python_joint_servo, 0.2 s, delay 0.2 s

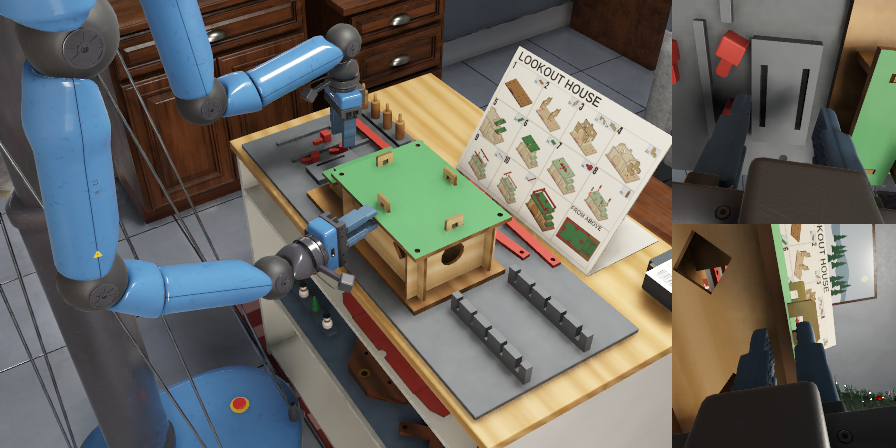R joints -35 -16 83 161 -25 107, 417 59 150, 73 68 0, -1 1 100, 20. L joints 34 -1 101 -1 -102 -8, 363 406 102, -4 -1 -100, 43 -90 -1, 48. Torso joints 802. Base. Camera 430 -1030 1063, -5 76 -65, 100 3 -5
right.servo_j([-0.613, -0.280, 1.441, 2.806, -0.431, 1.869])
right.gripper.move(0.020)
left.servo_j([0.585, -0.020, 1.768, -0.014, -1.785, -0.146])
left.gripper.move(0.048)
torso.move(0.802)
base.move(0.000, 0.000, 0.000)

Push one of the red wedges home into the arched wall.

right.servo_j([-0.512, -0.340, 1.520, 2.417, -0.442, 1.998])
left.servo_j([0.668, -0.036, 1.684, -0.084, -1.777, -0.504])
left.gripper.move(0.040)
